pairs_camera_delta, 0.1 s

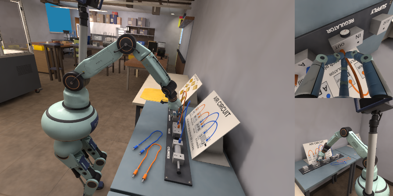R 219 114 1015, 34 70 62, 76 -59 25, 5, tips 0 -8 144, 10 7 145, -9 7 145. Base. Camera 572, 10 -91 -41

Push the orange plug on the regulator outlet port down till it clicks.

position x=+0 y=+4 z=+2 rotation rx=-0.1 ry=-0.1 rz=+0.3 grip=+22 thumb thumb_x=+0 thumb_y=-15 thumb_z=+2 index index_x=+10 index_y=+5 index_z=+1 middle middle_x=-11 middle_y=+5 middle_z=+1 | base forward=+0 left=+0 turn_left=+0.0
